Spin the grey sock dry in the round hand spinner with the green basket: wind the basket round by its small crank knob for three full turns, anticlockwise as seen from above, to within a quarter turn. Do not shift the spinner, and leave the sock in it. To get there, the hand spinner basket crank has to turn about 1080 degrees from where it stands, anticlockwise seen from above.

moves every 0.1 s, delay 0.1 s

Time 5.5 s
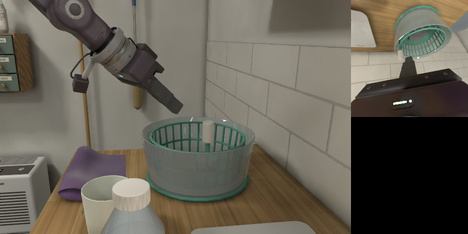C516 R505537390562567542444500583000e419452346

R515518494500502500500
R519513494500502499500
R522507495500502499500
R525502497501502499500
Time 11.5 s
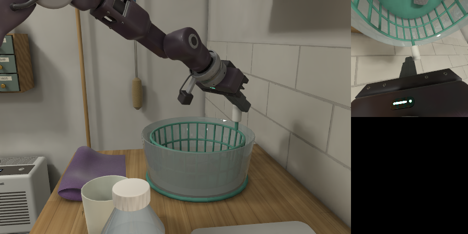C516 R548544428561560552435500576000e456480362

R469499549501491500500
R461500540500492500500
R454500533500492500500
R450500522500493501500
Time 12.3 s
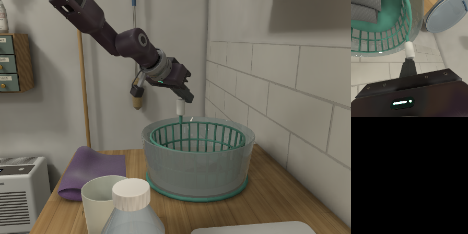C516 R511543449549561563421501561000e438472375

R453501471497499503500
R460501462497501502500
R468502455497503502500
R477502448497506503500
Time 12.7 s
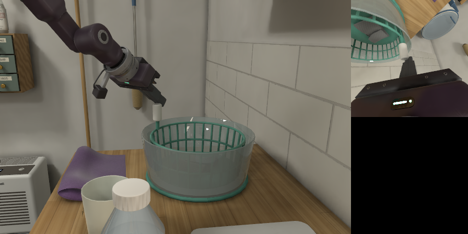C516 R493543435548563561421501561000e424461369

R485502444497508503500e478485479
R496502443497510502500
R506502444498511502500
R517501445499512501500
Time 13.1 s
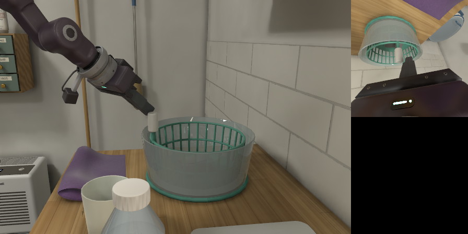C516 R489544412553566553429500570000e415454360

R525501450499512501500
R531500458499511500500
R534500467499509500500
R534500477500507499500
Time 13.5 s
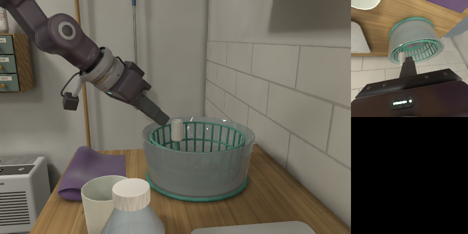C516 R500544393560567544441500581000e417453354

R532500484500506499500
R527500490500504499500
R522499494500503499500
R517499496
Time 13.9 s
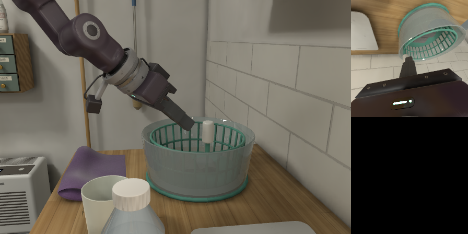C516 R512544387563566540447500584000e425455354

R511500498500501499500
R506500499
hold
hold
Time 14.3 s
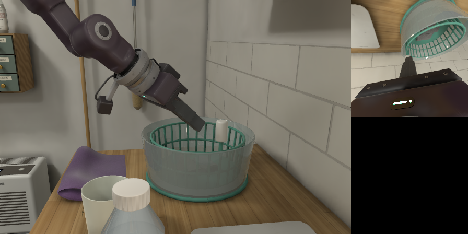C516 R516544387564566539448500585000e428457354

hold
hold
R509500501501500500500
R519500502
R529499505501501499500
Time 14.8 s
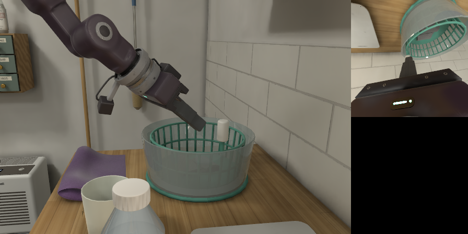C516 R518544387564566539448500585000e429457354

R537498509501500498500
R543499518501499497500
R545499527502497497500
R542499537502496497500
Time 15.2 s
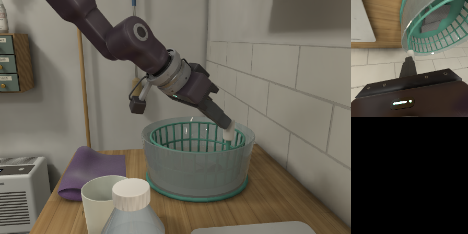C516 R532544391565564540448500585000e440463354

R536499543502495497500
R526499550502494497500
R518498553502493498500
R507498555501492498500
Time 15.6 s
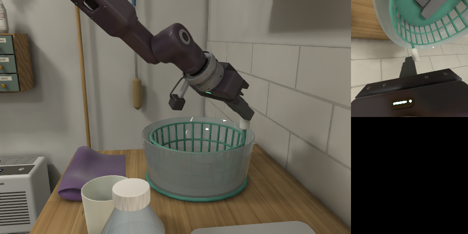C516 R547544409564561546442500581000e453474356

R497499556501492498500
R485500556501491498500
R476499551501491499500
R467499546501491500500
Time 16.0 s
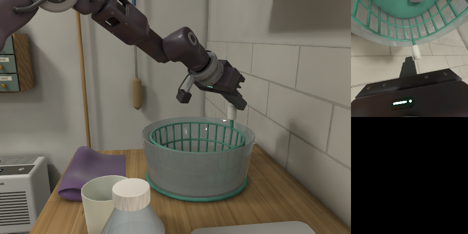C516 R546544432559560554433500574000e457482363

R461500539500492500500
R454500530500492500500
R449500521499493501500
R446500509499494502500
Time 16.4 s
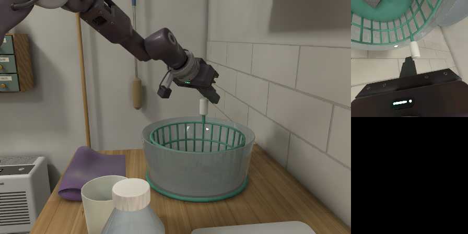C516 R530543448553559561424500565000e449479372

R445501500498495502500
R447502488
R450502478498498502500
R455501468497500502500
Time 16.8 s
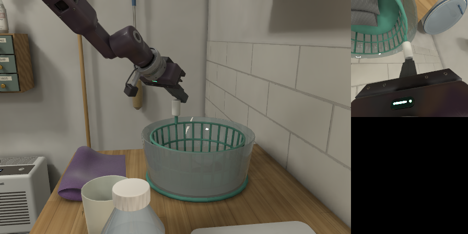C516 R507543448548561563420500560000e433468375

R462502461497502503500
R469502454497504503500e471481482
R477502448497506503500
R487502445497508502500
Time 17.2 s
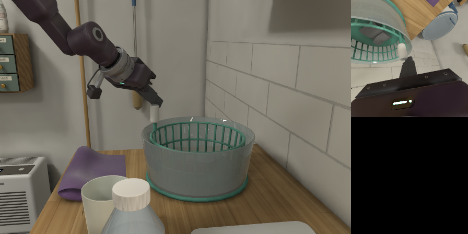C516 R491543432548564560422500562000e418459369

R496502443497510502500
R507502443498511502500
R517502447498512502500
R524501454499511501500
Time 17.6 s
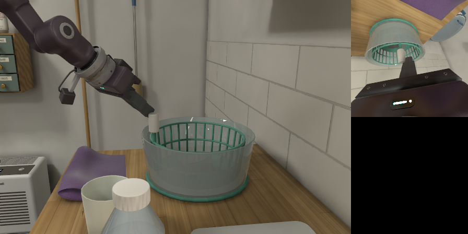C516 R489544409554566552431500572000e413454360

R528500462499510500500
R529500470499508499500
R528500478500506499500
R525500485500505499500
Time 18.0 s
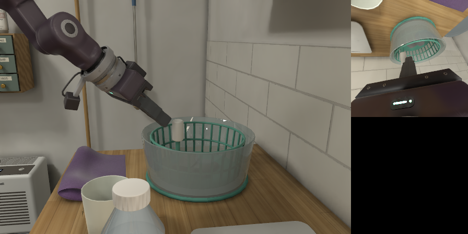C516 R500544393560567543442500581000e418454356

R521500490500504499500
R516500494
R511498497
R505491498500501500500
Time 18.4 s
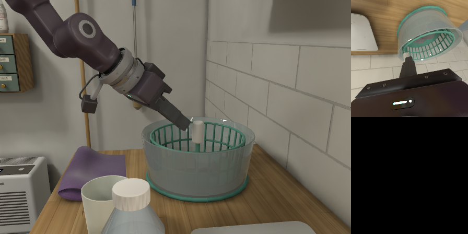C516 R509544388563566541446500584000e423455356

R502482499
R500475500
R500473500
R500481500
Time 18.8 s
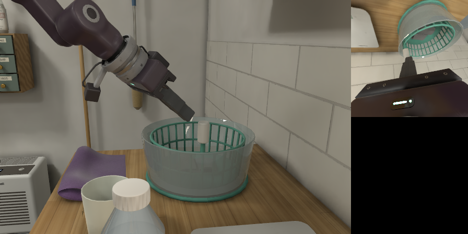C516 R511538388563567540446500584000e421453351

hold
hold
hold
R489490495500500501540
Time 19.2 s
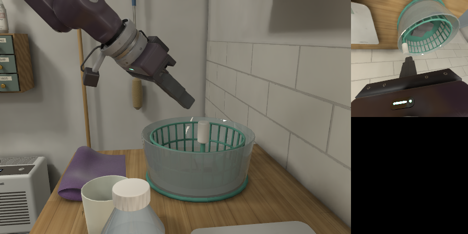C516 R511533388563566540447500585000e418452348

R479480491499500502540
R478478490499500502540
R482482492499500501540
R483484494499499502540
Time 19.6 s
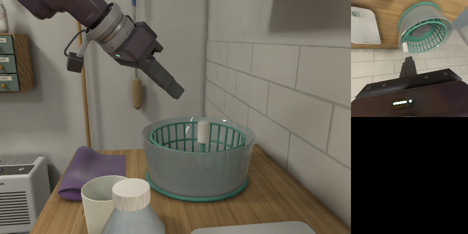C516 R504526384562568539447500585000e411449340

R482485494499499503540
R478486491499500504540
R477483489499500503540
R482485491499500503533
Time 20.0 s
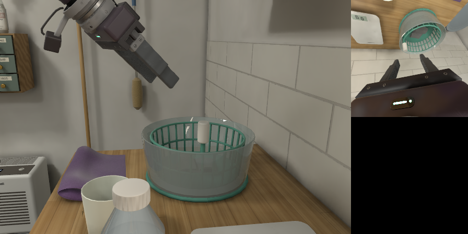C516 R497519382561570538447500585077e402448336

R492493495
hold
hold
hold
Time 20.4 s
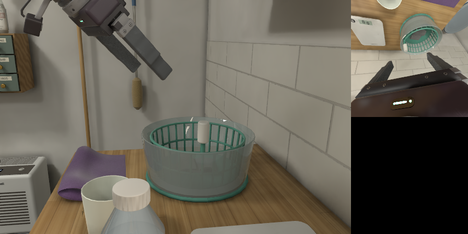C516 R492515379559571537447500585110e396448335

hold
hold
hold
hold
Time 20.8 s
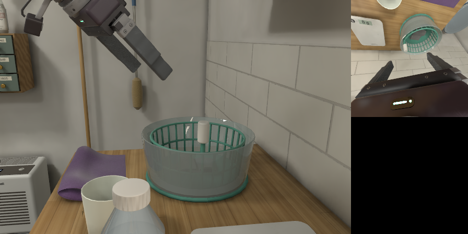C516 R492515379559571537447500585110e396448335

hold
hold
hold
hold
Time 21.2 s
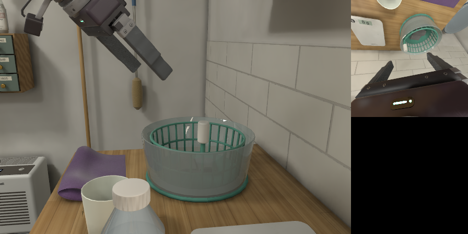C516 R492515379559571537447500585110e396448335

done
